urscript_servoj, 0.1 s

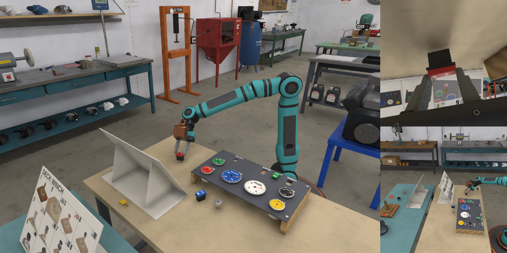R joints 51 2 112 54 61 -97, 590 -395 901, 70 26 -66, -35 94 0, 42. Base. Camera 1383 393 1603, -67 -60 -44, -66 75 -1
servoj([0.8834, 0.0339, 1.9544, 0.9510, 1.0582, -1.6955])
rq_move(159)
set_base([0.000, 0.000, 0.0000])

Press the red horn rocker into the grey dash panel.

servoj([0.8740, 0.0033, 1.9146, 0.9166, 1.1393, -1.6629])
rq_move(182)
set_base([0.000, 0.000, -0.0001])
